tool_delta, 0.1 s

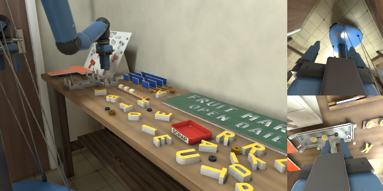R -213 271 1301, 0 100 1, 58 0 -81, 34. L -680 254 1216, 0 100 0, 95 0 -33, 94. Base. Camera 360, 0 32 95, 100 1 0

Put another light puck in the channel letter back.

R504552501499499500503 L500500500 B500500500
